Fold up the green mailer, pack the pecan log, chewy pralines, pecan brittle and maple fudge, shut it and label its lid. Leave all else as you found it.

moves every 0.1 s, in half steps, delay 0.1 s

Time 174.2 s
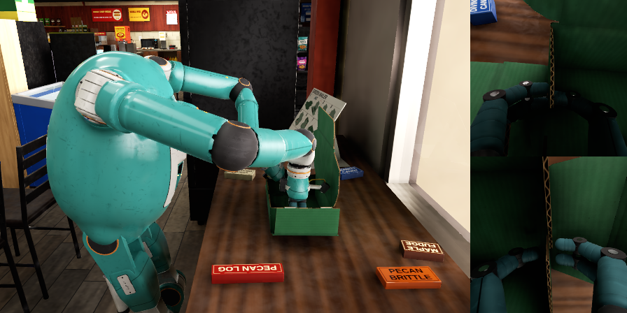C519 R540628472496600500500500400022t500480629i512518631m488518630e502554411 L554632531572570500500500400000t500509628i512493630m488494630e507556597

hold
hold
hold
Ri500501500
R500484500501500497500t500492501i500508500m500508501 L498530501
R496458501502502496500
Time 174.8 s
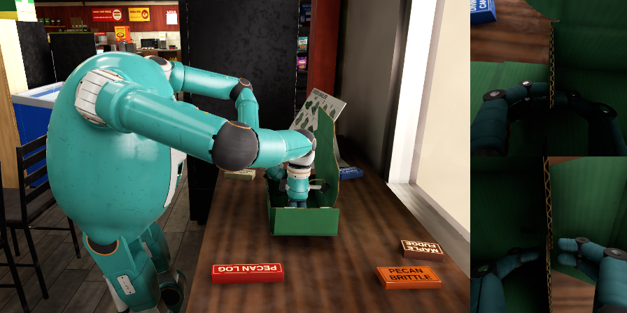C519 R540628472496600500500500400024t500479629i512520631m488520630e502554411 L554632531571570500500500400000t500509628i512493630m488494630e507556597

R493438500504502495500t500493500m500507500
R494432502505500497500t500500499i500500499m500500499
R493432514514500495500t500495500i500505500m500505500
R491434537525500490500t500495500i500505500m500505500
R494442531526500492500
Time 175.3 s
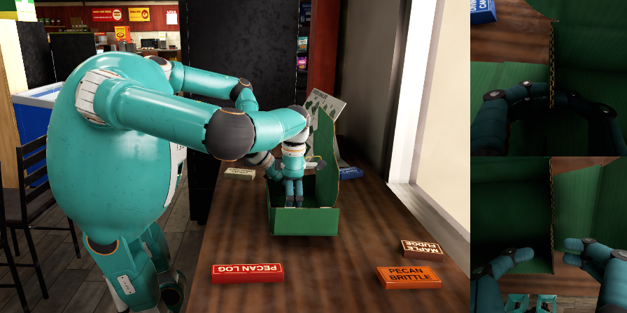C519 R537611475501600508499508400041t500470630i512528630m488528631e500546406 L554632531571570500500500400000t500509628i512493630m488494630e507556597

R503448501519502497500
R512456461510500501500
R519466424501500504500
R521478402493500507500
R519486396490498507500
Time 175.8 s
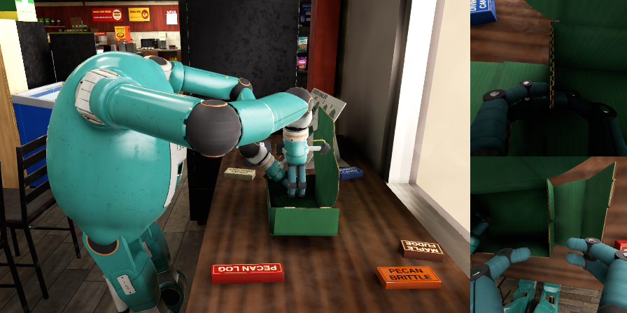C519 R539599466503598518499518402048t500467629i512531630m488532631e494541396 L554632531571570500500500400000t500509628i512493630m488494630e507556597

R515492393494498506500
R511502391502500503500
R505514393508500502500
R503522394512500499500
R504520423509500499500
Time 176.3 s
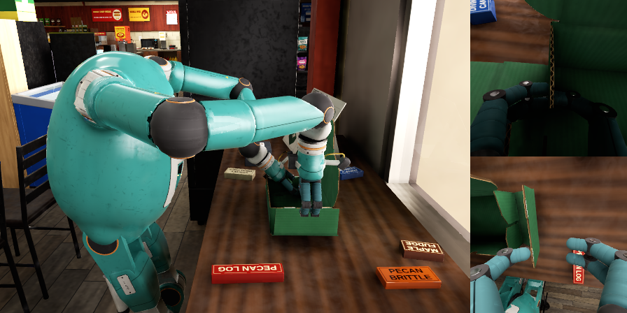C519 R541599438500598519499519402048t500466629i512531630m488532631e482538385 L554632531571570500500500400000t500509628i512493630m488494630e507556597

R504510466
hold
hold
R503502501
hold
R504502499
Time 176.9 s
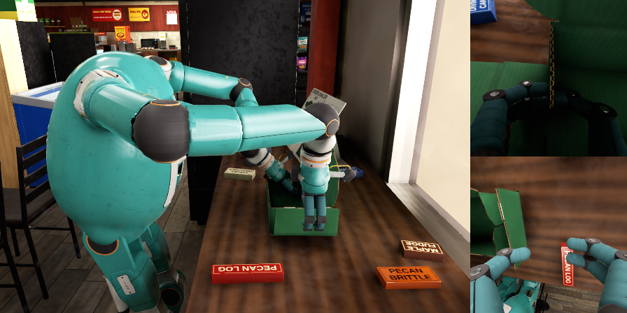C519 R541600431500598522499522402048t500467629i512532630m488532631e476538381 L554632531571570500500500400000t500509628i512493630m488494630e507556597

R507502500
hold
hold
R503508501501500502500
R500546500510502501500
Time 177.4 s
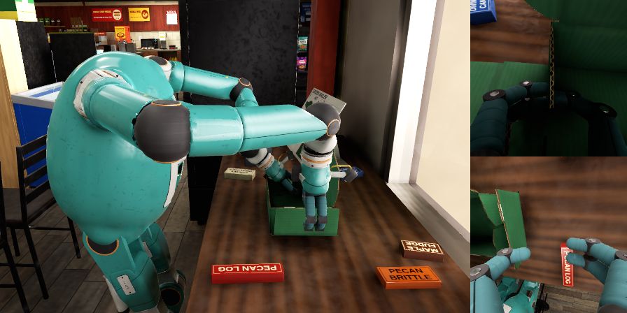C519 R542601431500598522499522402048t500467629i512532630m488532631e477538381 L554632531571570500500500400000t500509628i512493630m488494630e507556597

R497588502519504499500
R499606513524504500500
R506596530526502499500e500554507
R510564547531500496500
R512532557533502492500
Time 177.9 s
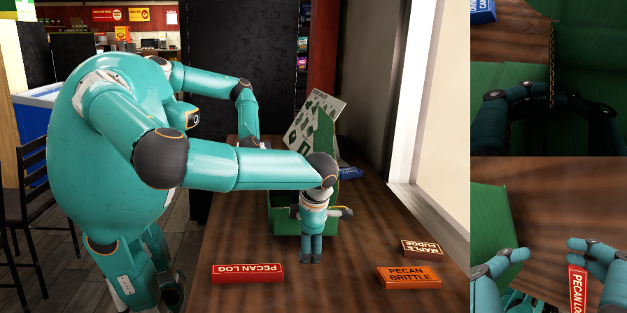C519 R542622436500591541497541409048t500467629i512532630m488532631e475549381 L554632531571570500500500400000t500509628i512493630m488494630e507556597

R512508562534506489500
R512494562530508487500
R515482569523510484500
R517476575514512486500
R519474579504514485500
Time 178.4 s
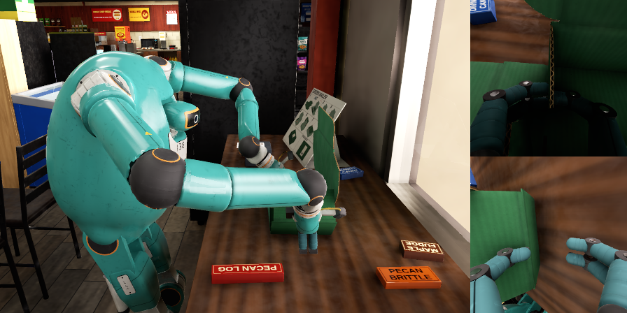C519 R545620454514576563498564423048t500467629i512532630m488532631e473558382 L554632531571570500500500400000t500509628i512493630m488494630e507556597

R520476580495514482500t500501500
R523484581487516480500t500500501
R524492578479516480500t500500501i500499500m500499500 Le498514497
R522506562471510486500t500499502 L497532502
R520518540466506492500t500499502i500500501m500499500 L498532504
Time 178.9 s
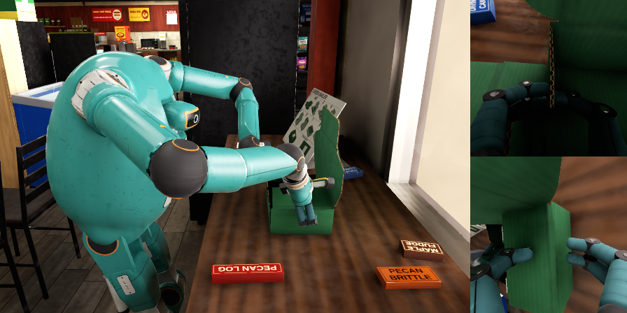C519 R550614474535578553498557418045t500470628i512531630m488531631e480555386 L554632531572570500500500400000t500509628i512493630m488494630e507555596

R516524520462504497500t500502501i500498499m500497499
R512526511461502500500t500503500
R509524506460502501500t500503500i500497499m500494499
R507524503460500501500
R506528498459500504500m500496500
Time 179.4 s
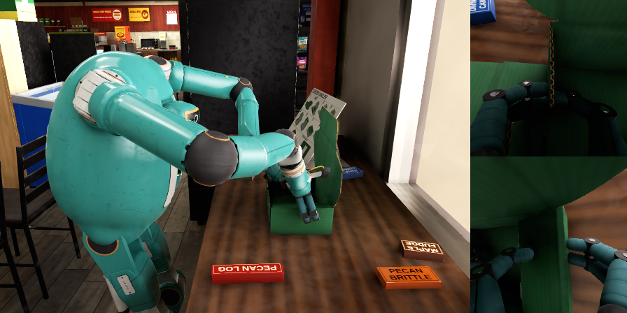C519 R552619477538590523497526403042t500472628i512530630m488532630e492555398 L554632531572570500500500400000t500509628i512493630m488494630e507555596

R505534497462500504500
R503542493469500501500
R502546489479502502500
R502542489489502502500t500502501i500497500m500498500
R502532489m500497500
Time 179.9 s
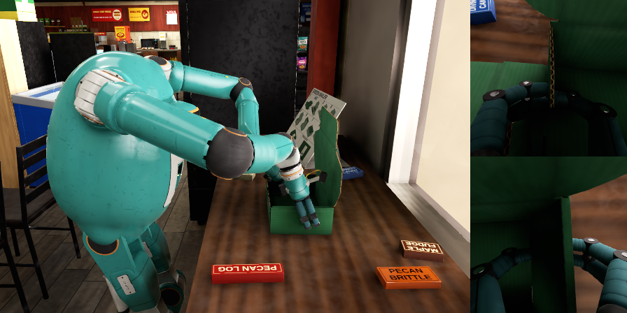C519 R552628476537593500497501400040t500472628i512529630m488529630e499556409 L554632531572570500500500400000t500509628i512493630m488494630e507555596

R503520491500500500500m500498500
R503510491504500499500t500502500
Rt500502500i500499500m500499500
Rt500503499i500498500m500498500
Rt500504499m500497500
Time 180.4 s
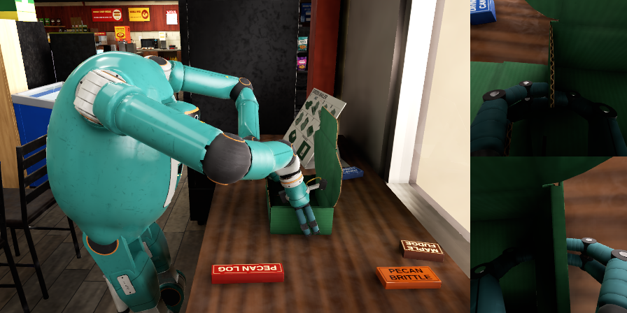C519 R552631474537593502497503400037t500473629i512527630m488527630e498558408 L554632531572570500500500400000t500509628i512493630m488494630e507555596

R503502501t500505499i500497500 Le499508496
Rt500505498i500497499m500497499
R504502502t500505498i500497499m500497499
Rt500505498i500497499m500496499
R504502502t500505498i500497499
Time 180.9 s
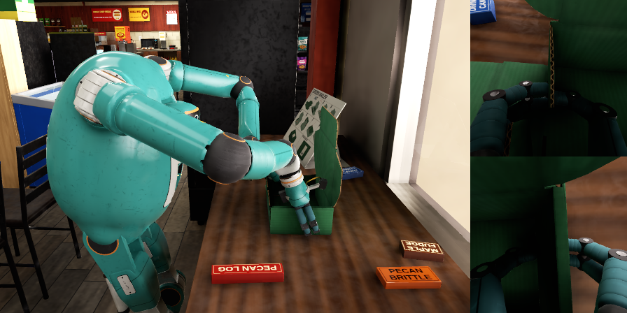C519 R552631475538593501497503400029t500477628i512523629m488523629e498558408 L554632531572570500500500400000t500509628i512493630m488494630e508554595

Rt500506498i500496499m500496499
Rt500506498i500495499m500496499
Rt500506499i500495499m500495499
Rt500505499i500494499m500494499
Rt500506498i500494498m500493498
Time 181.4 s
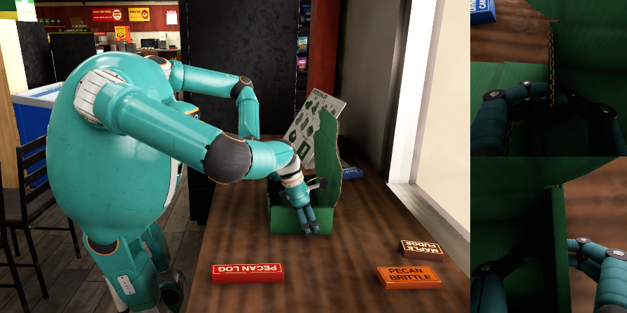C519 R553631474538593501497503400021t500483627i512520629m488520629e498558408 L554632531572570500500500400000t500509628i512493630m488494630e508554595

Rt500506498i500493498m500493498
R502502503506500501500t500506497i500493498m500492498 Lt500486491i500514492m500514492
R501502502510500501500t500506497i500492498m500492497 Lt500483488i500517490m500517490
R503502501514500500500t500507497i500492498m500491497 Lt500482487m500517489
R502502499514500500500t500507497i500492498m500491497
